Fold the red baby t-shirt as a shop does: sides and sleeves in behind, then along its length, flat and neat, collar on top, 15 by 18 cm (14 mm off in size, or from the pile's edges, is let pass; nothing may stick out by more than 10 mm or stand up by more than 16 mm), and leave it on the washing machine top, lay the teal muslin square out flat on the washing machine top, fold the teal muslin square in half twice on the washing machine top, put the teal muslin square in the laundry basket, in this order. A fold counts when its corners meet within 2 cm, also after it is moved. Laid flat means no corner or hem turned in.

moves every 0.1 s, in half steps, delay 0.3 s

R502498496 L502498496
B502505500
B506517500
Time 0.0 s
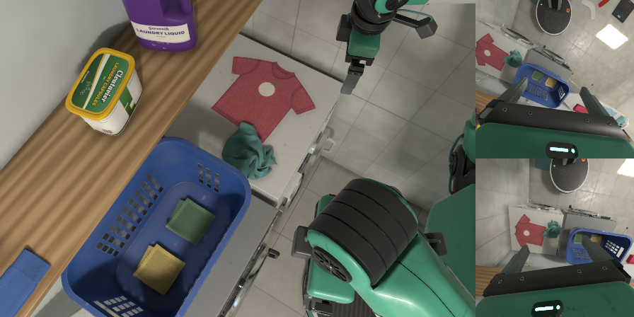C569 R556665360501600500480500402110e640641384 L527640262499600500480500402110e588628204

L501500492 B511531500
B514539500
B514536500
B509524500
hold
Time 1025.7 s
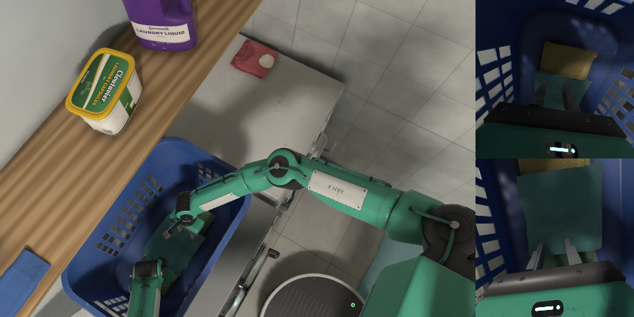C569 R450843304487597478412500548040e532734328 L435830274498599511414493551033e451720193

R502502498500500500497
R502504500500500500509
R504504500
R504504498
R504504498
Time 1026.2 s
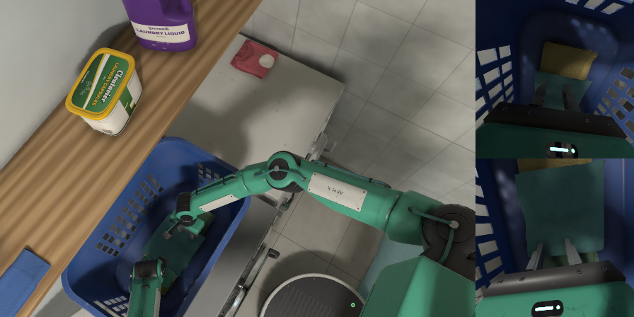C569 R450844304488597477412500548040e532735326 L435830274498599511414493551033e451720193

R504504498
R504504500
R504504500
R504506500
R504506500
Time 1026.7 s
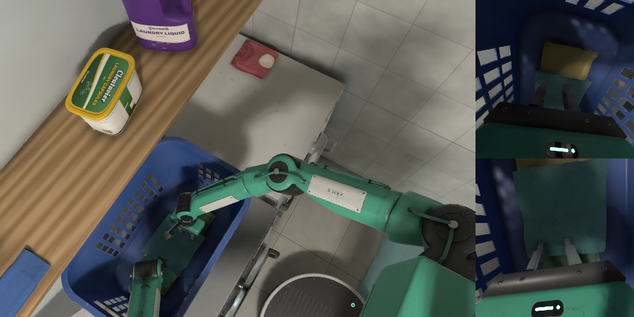C569 R450846304487597477412500548039e532737325 L435830274498599511414493551033e451720193

R504496498
hold
hold
hold
hold
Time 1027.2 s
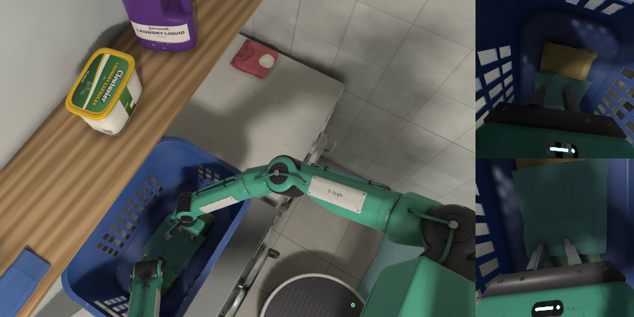C569 R450846304487597477412500548039e532737325 L435830274498599511414493551033e451720193

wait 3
R502500500
R502500500500502500500
R502500502
R500498502
R498500504
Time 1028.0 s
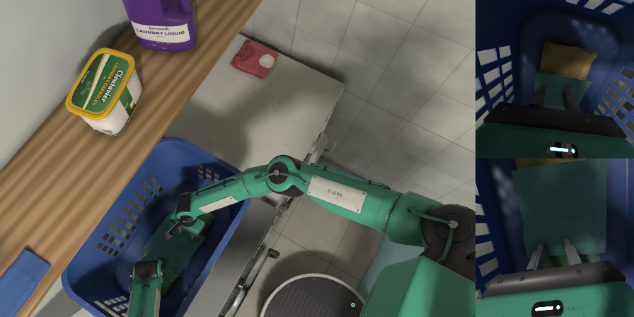C569 R450846304487597477413500548039e532737325 L435830274498599511414493551033e451720193

R496500504
R496500504
R496498504500502500500
R496500504
R498500504
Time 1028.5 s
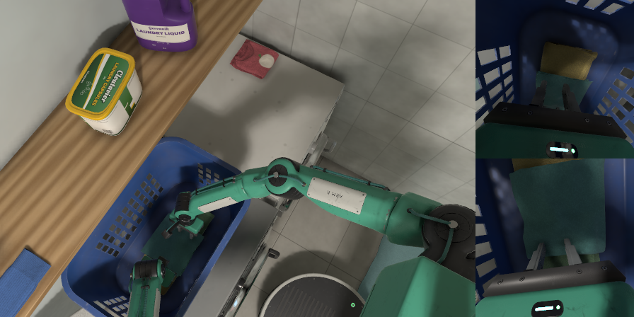C569 R448846305487597477413500549039e532738323 L435830274498599511414493551033e451720193

R500500502
R500500502
R500500502
hold
hold
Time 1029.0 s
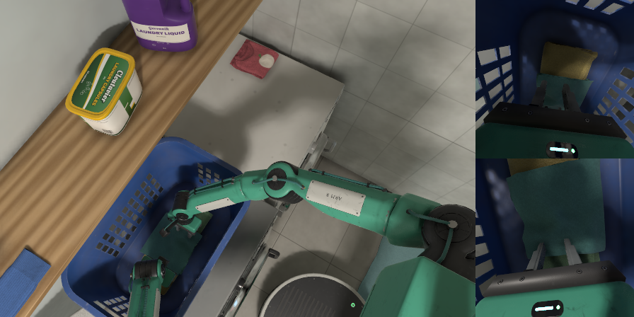C569 R447846306488597477413500549039e531739321 L435830274498599511414493551033e451720193

hold
R506484502
R506470504
R505460506
R506456504502500502503
R507450507502498504500
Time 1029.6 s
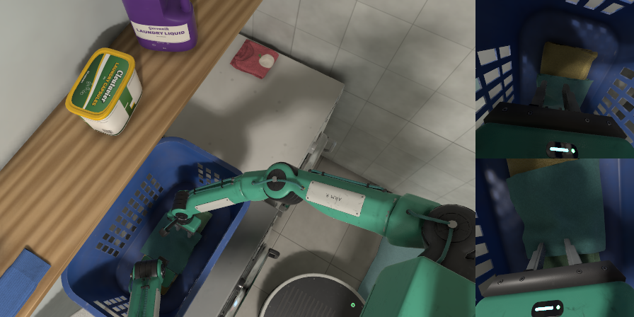C569 R447844306487597477413500549039e531737324 L435830274498599511414493551033e451720193

R507446507501496506500
R507442509503494506500e507456539
R507440507503494508504e509452539
R507438507503494508500e511454537
R509436509503492508500e515456535
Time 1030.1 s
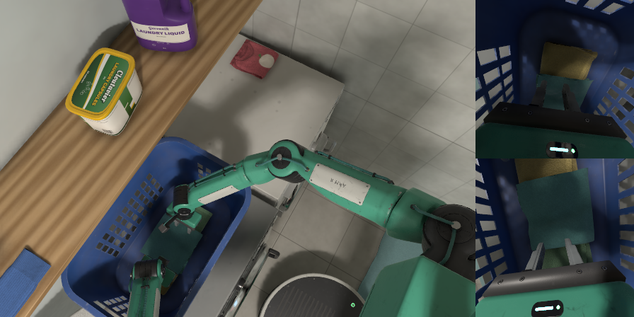C569 R448833309485596479412497548042e534726336 L435830274498599511414493551033e451720193

R509432509505492510500e515454535
R511432511505492510504e515454533
R511432509505492510500
R509428511507490511500
R513428507511488511500
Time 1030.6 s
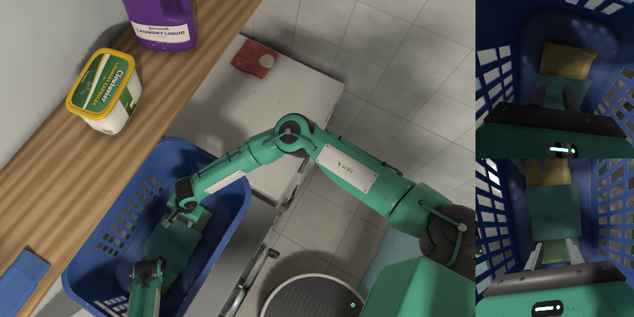C569 R450816311477596482410487542050e539712347 L435830274498599511414493551033e451720193

R515428507515486511505e512442521
R520428504515486511500e514436519
R522426502515486511500
R526428502517486509500
R528432500517486509504
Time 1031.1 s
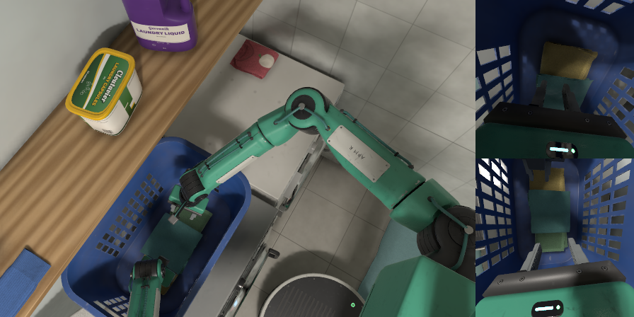C569 R453798314469594488408474530055e544695355 L435830274498599511414493551033e451720193

R530436500515486511500
R532442501515488511503
R534448499519490510500e529482516
R536450497521490508500e533500519
R539454495521490508500e533500519
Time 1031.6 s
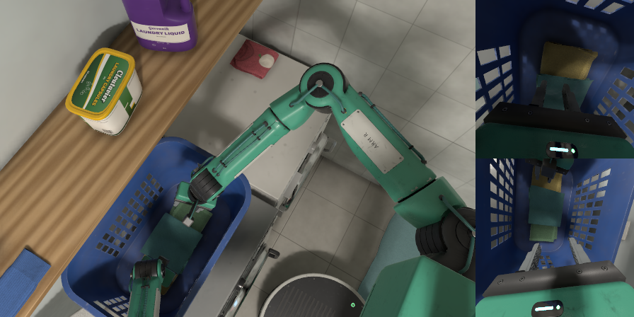C569 R461779315459591498409460512062e552682361 L435830274498599511414493551033e451720193

R539456495521490510504
R541460493519492510500e525492512
R543466494519492508500e529508514
R543470494518492505500e523508510
R541474493516494505504e521500510
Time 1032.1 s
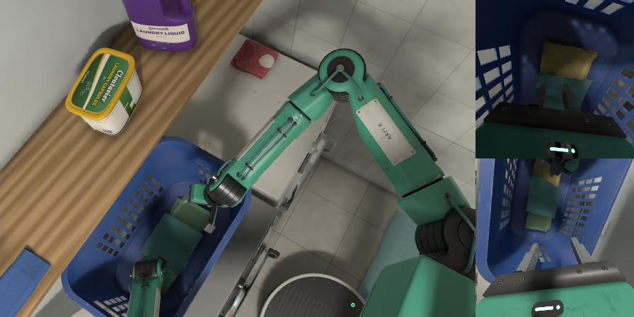C569 R471767315451586511413451496066e561680365 L435830274498599511414493551033e451720193

R537476493513494507500e519508508
R533480493514494505500e523522512
R520488496
hold
R500498498
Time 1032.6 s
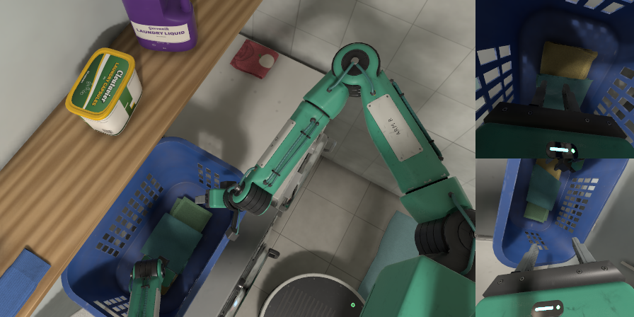C569 R480761314445582519416447484070e568683369 L435830274498599511414493551033e451720193

hold
hold
hold
R502498496
hold
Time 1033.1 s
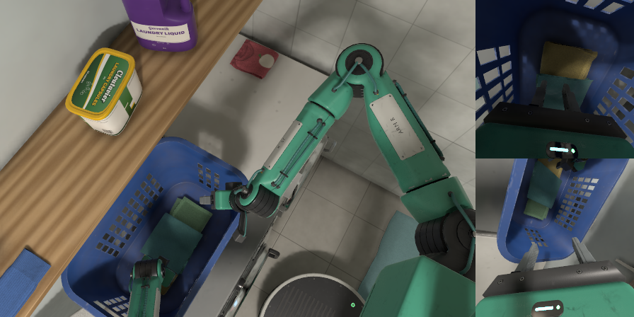C569 R481760314445581520417448483070e569683369 L435830274498599511414493551033e451720193

R502500496
hold
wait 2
B503497500
B512488500
B523477500
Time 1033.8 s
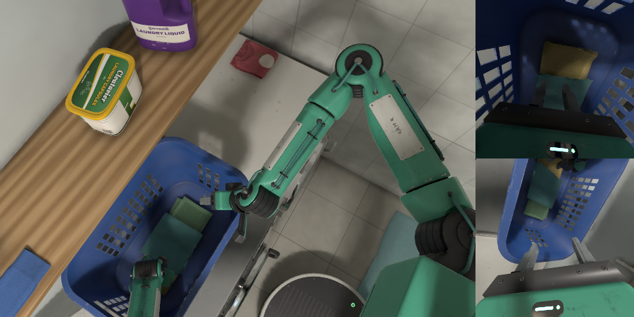C569 R481760314445581520417448483070e569684369 L435830274498599511414493551033e451720193

B531470501
B530470501
B523477500
hold
hold
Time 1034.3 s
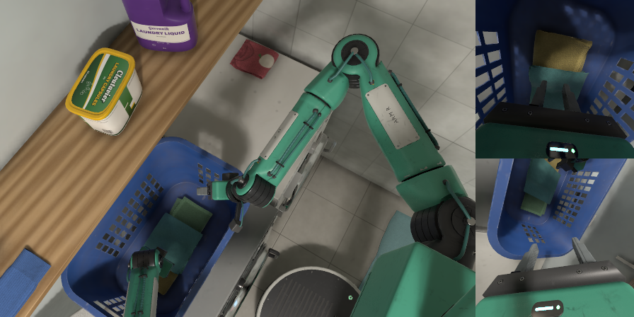C569 R477760326445581520417448482070e564684384 L431830287498599511414493551033e447721209

R506486470
hold
hold
hold
hold
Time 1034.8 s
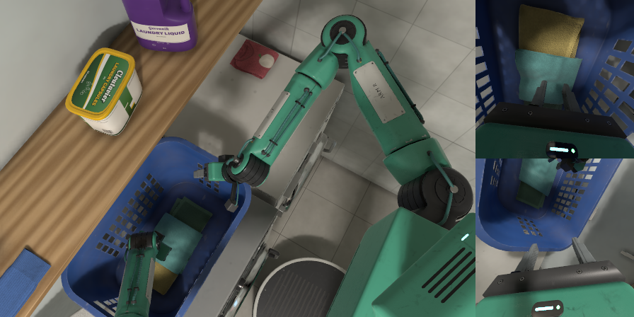C569 R476759330444581520417447482070e563683387 L430829290498599511414493551033e446720210

hold
hold
hold
hold
L506504504500500500511
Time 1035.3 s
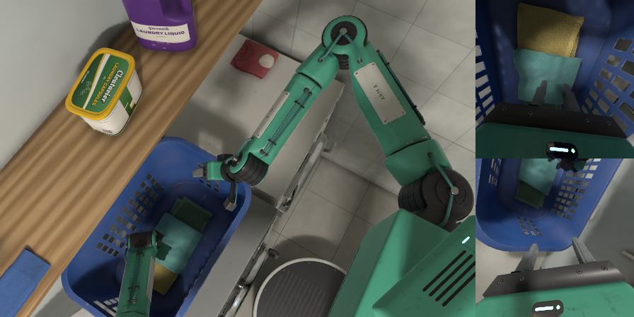C569 R476761333445581520417448483070e564684388 L430830293498599510414493551033e446720212

L511510511498500498525
L517516513
L517518511498500498516
L517520511496500498500
L515522511496500496512
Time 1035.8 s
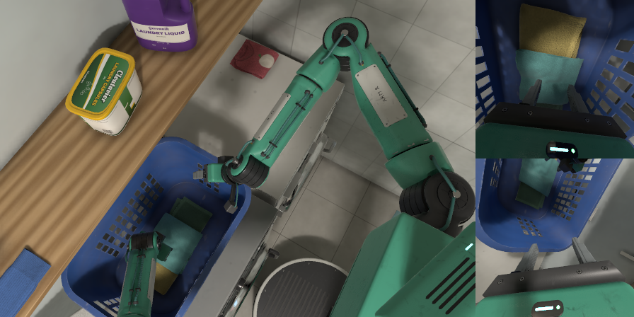C569 R476760332445581520417448482070e563684388 L431832294499599510414494551058e447722214

L513524509
L511524507498500498503
L510526505498500498500
L508524503
L506522500
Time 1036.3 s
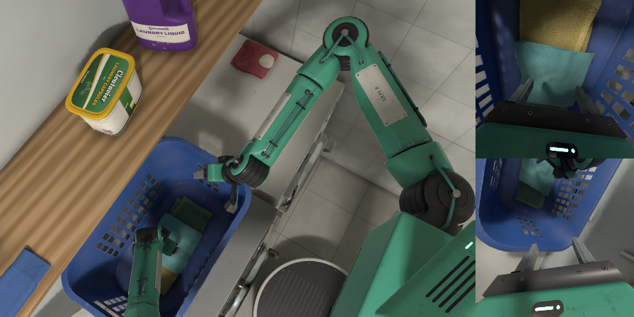C569 R476760332445581520417448482070e563684388 L435838297502600508414498551089e452728219

L506516500500500500500
L504508498
hold
L500498498500500500500
L500498498
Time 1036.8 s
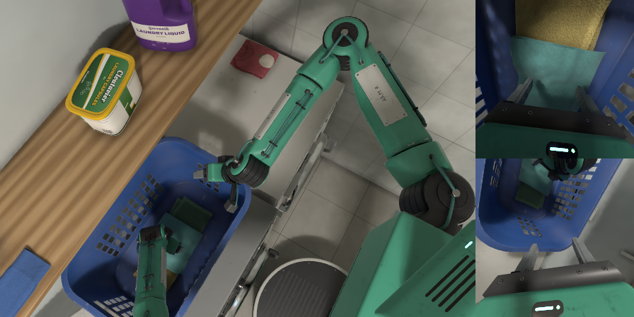C569 R476760332445581520417448482070e563684388 L436844299503600507414500551089e455733222

hold
hold
L502502496
L502504496
L502506498
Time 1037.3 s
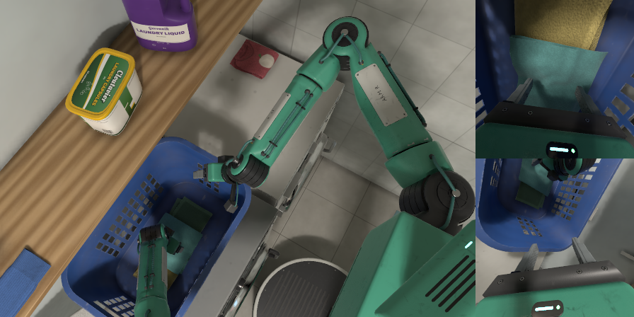C569 R476760332445581520417448482070e563684388 L436844299504600507414500551089e456733222

L500506498
L500506498
L502506498
L502506498
L502508498
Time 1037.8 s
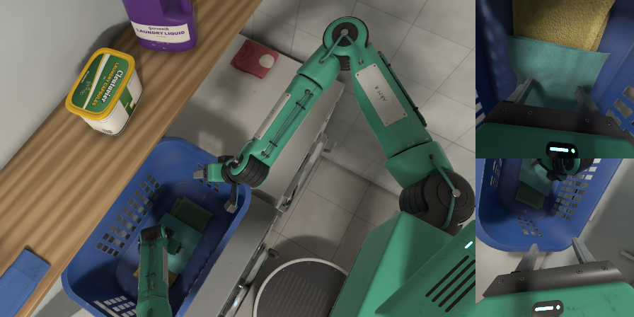C569 R476760332445581520417448482070e563684388 L436847299504600507414500551089e457735223

L502506498
L502506498
L500506498
L500506496
L500506496
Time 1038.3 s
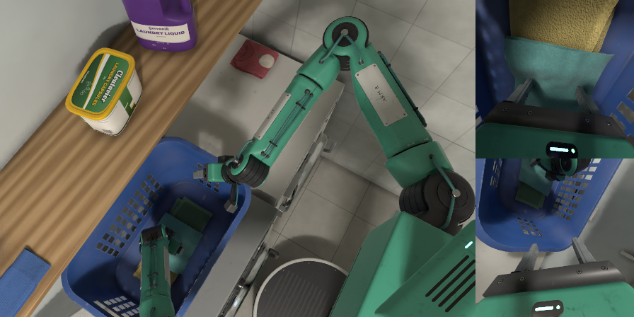C569 R476760332445581520417448482070e563684388 L436849299504600507414500551089e458737224

L502506498498500500500
L502506498
L502506498
L502508496
L502496496
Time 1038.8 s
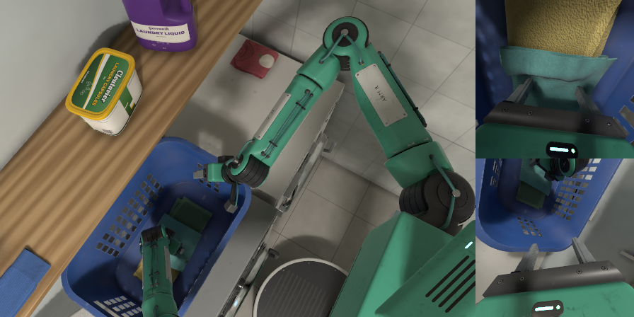C569 R476760332445581520417448482070e563684388 L436851299504600506414500551089e460739226

hold
L500500498
hold
hold
hold
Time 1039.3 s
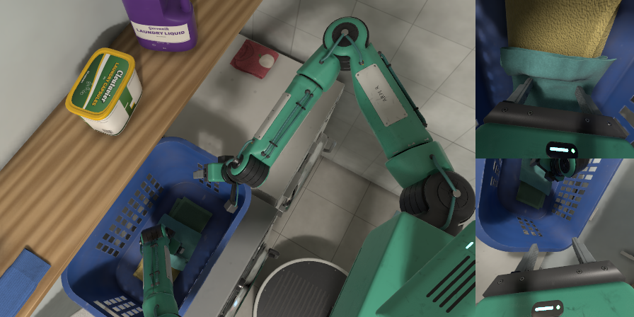C569 R476760332445581520417448482070e563684388 L436851299504600505414501551089e460739226

hold
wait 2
L500500498
L498500500
L496500500
L494500501
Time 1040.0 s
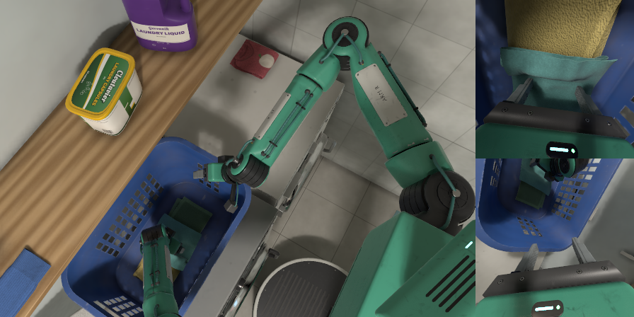C569 R476760332445581520417448482070e563684388 L436851299504600505414501551089e461739226

L492500501
L492500501
L494500501
L494500501
L494500500
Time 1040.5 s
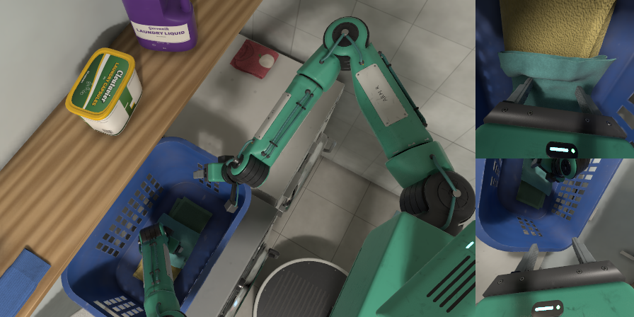C569 R476760332445581520417448482070e563684388 L434851300504600505414501551089e462740228

L496500500
hold
hold
hold
hold
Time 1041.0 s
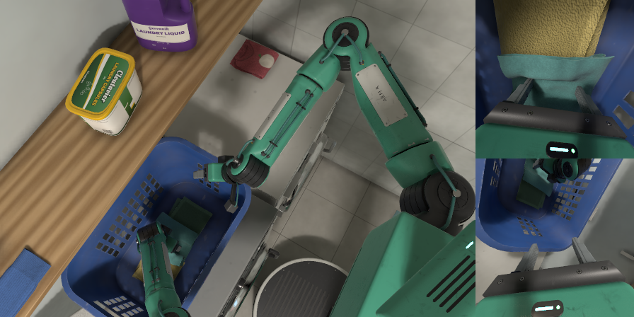C569 R476760332445581520417448482070e563684388 L433851301504600505414501551089e463740229

L500500498
L502500500
L504500500
L504498502
L506500504
L506500504
L506498502
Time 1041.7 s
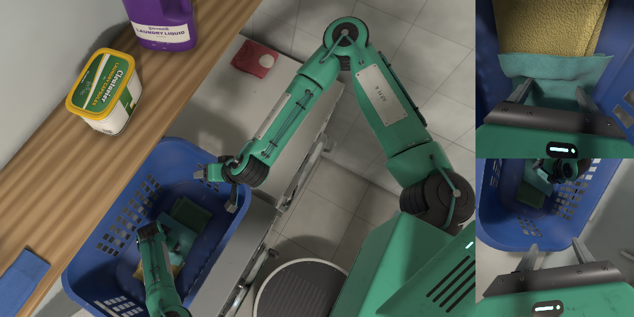C569 R476760332445581520417448482070e563684388 L433851301504600505414501551089e464740230

L506500502
hold
hold
hold
L502492496
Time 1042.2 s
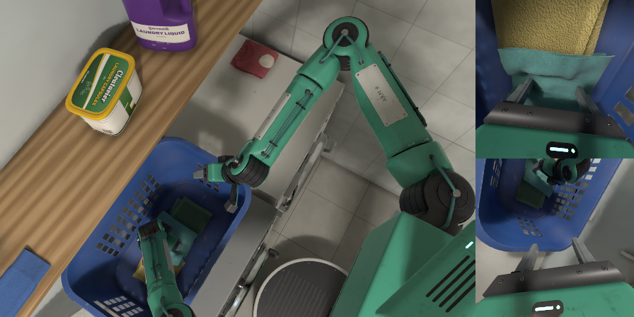C569 R476760332445581520417448482070e563684388 L434851303504600505414501551089e465741231

L504486496
L502482496
L502478498
L500474496
L502474496
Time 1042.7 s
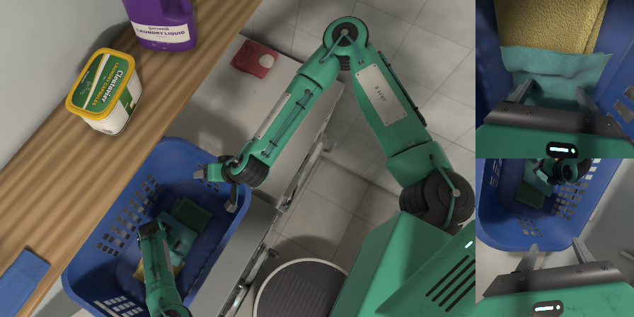C569 R476760332445581520417448482070e563684388 L434849303504600506414501551089e463739230

L502474494
L502472494
L501470492
L501470490502502498500
L499472488
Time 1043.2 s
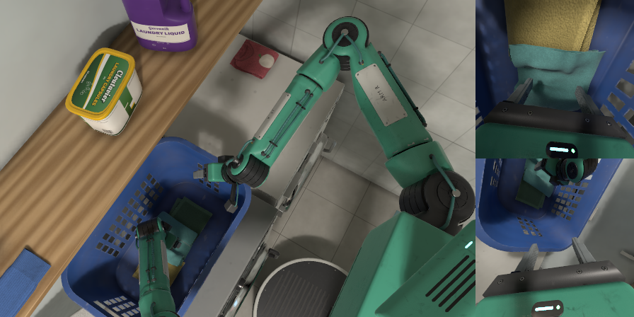C569 R476760332445581520417448482070e563684388 L434843302504600506414500551089e458735226

L501472486502500500500
L503474486e485480487
L501476484502500502500e483478487
L499476484504500502500
L500478482504500502500
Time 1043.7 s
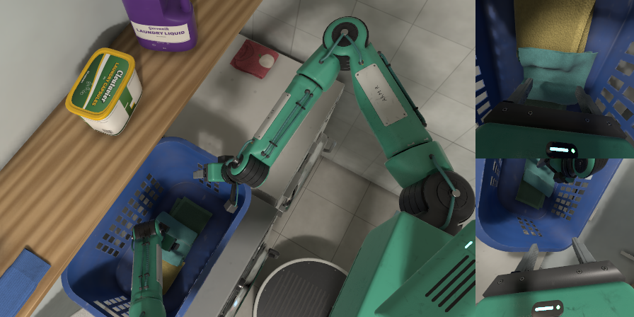C569 R476760332445581520417448482070e563683388 L434836299504600507414500551089e453729220

L500480480502500502500
L502482478502500502500
L500484480502500502500
L500486482504500502500
L501488482
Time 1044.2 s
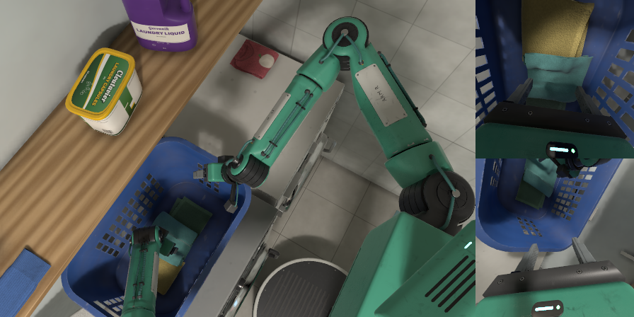C569 R476760332445581520417448482070e564684388 L433831295501600509414497551089e448724213

L501490484
L501494490
hold
L502496498
hold
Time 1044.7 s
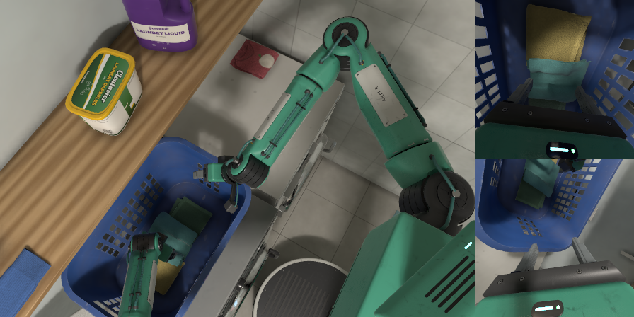C569 R476760332445581520417448482070e564684388 L433829292500599511414495551089e446722209

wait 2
L505492488502500502500
L506484480502500504500
L508478473502500504500
L511476467502500504500
L511474463504500504500
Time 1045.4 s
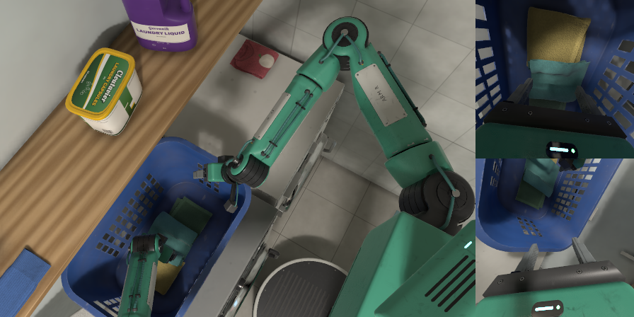C569 R476760332445581520417448482070e563684388 L433827289498599511414493551089e445720206

L509472465504500504500e487470465
L511472465504500504500e489472469
L511474467502500504500e493480469
L510478471502500504500e494486471
L508482475
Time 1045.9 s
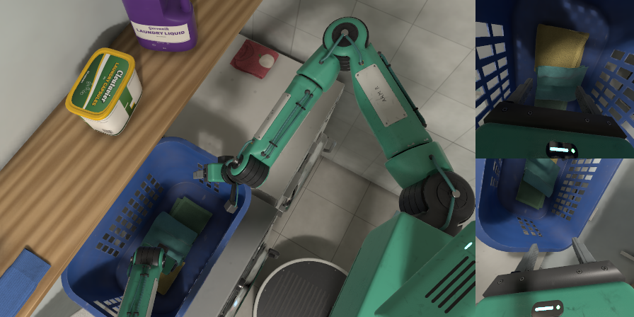C569 R476760332445581520417448482070e564684388 L435821281495599514415488551089e441713196

L505488484500500502500
hold
hold
hold
hold
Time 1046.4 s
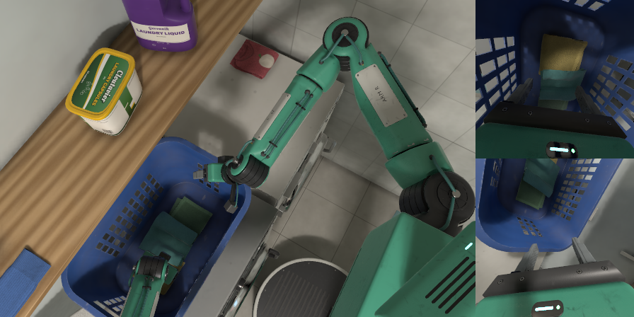C569 R476760332445581520417448482070e563684388 L437817276492599515415486551089e440710191

R502496498 L500484496502500502500
R502494496 L498468496503500506500
R504490496502500502500 L497456494505500508500
R504490496502500502503 L497452494505500508500
R504490498 L497448492505500508500
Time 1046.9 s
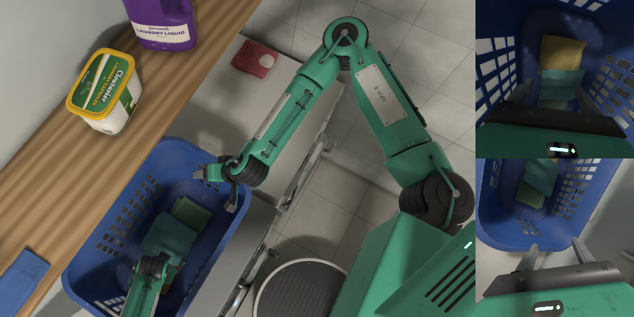C569 R476760332445581520417448482070e564683388 L436813276489598516415483550089e440708189

R502490498502500502505 L497444492507500509500e496468478
R502488498 L497440492507500511500
R504488496502502502500 L497436492507500513500
R504486498 L497434490507500513500
R504486496502500502504 L497430490507500513500
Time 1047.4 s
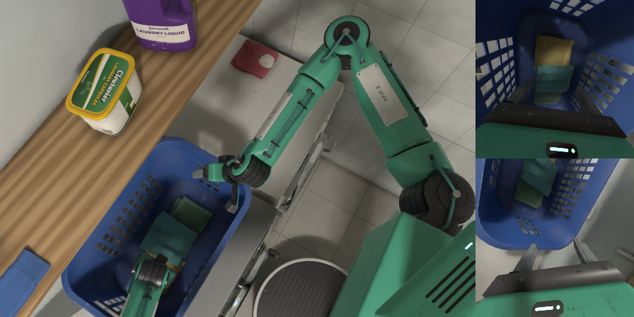C569 R476757332443580521418446482075e564683388 L435799274481596522417472549089e438700182

R504484496502500502500 L497430488507500513500
R504484498502500502500 L499428488509500515500e502470470
R504484498502500502500 L499428486511500517500e503468464
R504484498504500504504e498492498 L503430484512500519500e505474464
R504484498 L505432482512500519500
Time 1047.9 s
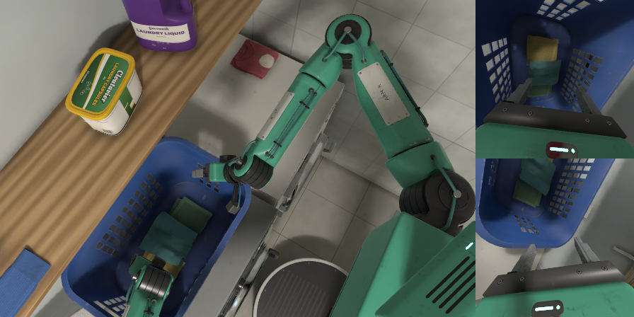C569 R477754332442579523418445482079e564681388 L433783272470591528421460547089e439692172

R504482496502502502500 L505430482512500519500
R504486496502502502500 L507436483510500519500
R504484498502500502504 L509438487510500519500
R504484498502500502500 L511438487510500519500
R504486498502500502500 L513444487509498517500e506484480
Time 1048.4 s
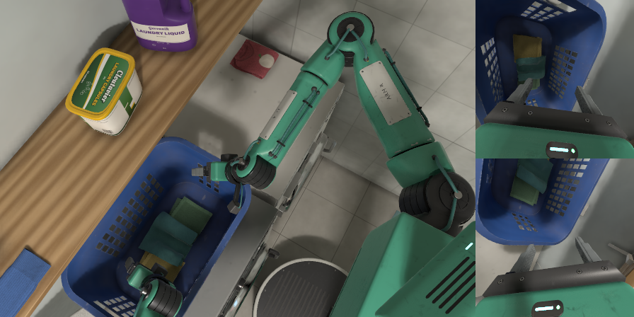C569 R477750331441577525420444481083e565679388 L434765268455581538430442542089e441687162

R504488498502500502500 L513448487509500515500
R504490498 L513454489507500513500
R504490498502500502500 L513460489507500511500
R502490498502502502503 L513466493505500510500
L508478495503500506500
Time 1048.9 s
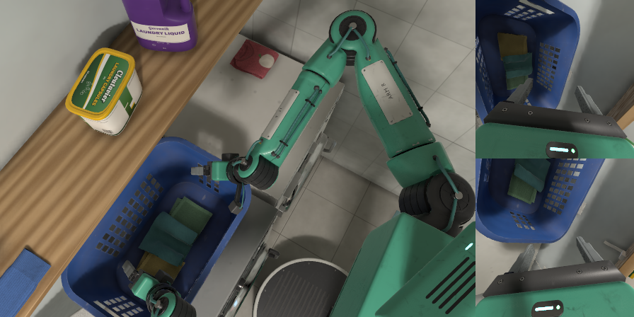C569 R478747331439575526420443480087e565678388 L436751265444570544439429536089e443684155

R502498500500500500500
hold
hold
hold
hold
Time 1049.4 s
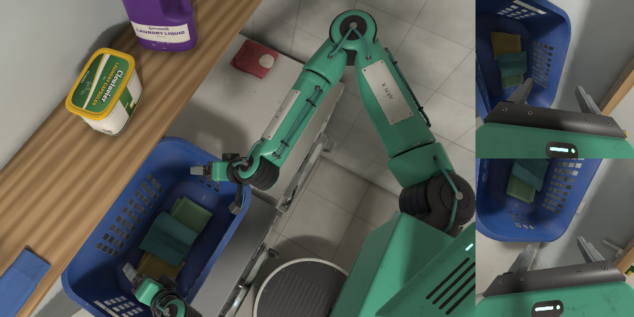C569 R478746331439575526421442480090e565678388 L438746264441567546442426534089e444683153

hold
hold
R504498500
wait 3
B496500500
B485500500
B469500501
B455501501
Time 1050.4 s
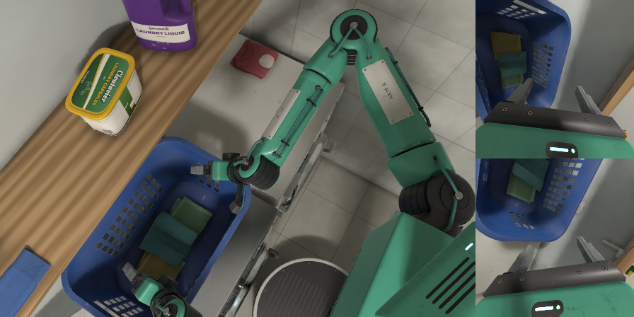C569 R478746331439575526421442480090e566678388 L438746264441567546442426534089e444683153

B446501501
B443501501
B448501501
B459501500
B474500500
